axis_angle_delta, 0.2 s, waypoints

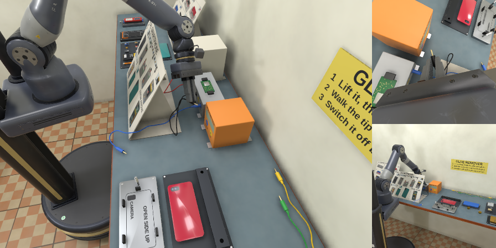R 483 -298 119, -12 -58 -81, -89 -30 35, 10. Base. Camera 213 -793 602, 30 60 -74, 89 -45 0

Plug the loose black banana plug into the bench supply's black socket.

position: 1.7 8.1 3.1; rotation: -0.40 0.92 0.05 10.2; gripper: 0.0
base: 0.0 0.0 0.0
